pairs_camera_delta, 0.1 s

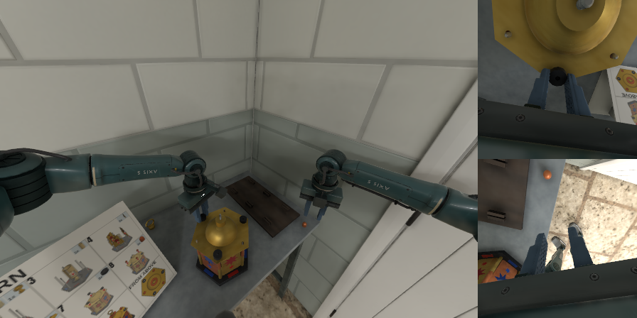R 251 187 561, 0 85 53, 91 22 -36, 31. L -126 190 559, 1 85 53, -56 44 -70, 23. Base. Camera 618, 0 -85 -53

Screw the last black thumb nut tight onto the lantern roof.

R: position x=+0 y=+0 z=+0 | L: position x=-1 y=+1 z=+0 rotation rx=+0.0 ry=+23.8 rz=+14.8 grip=-6 | base forward=+0 left=+0 turn_left=+0.0
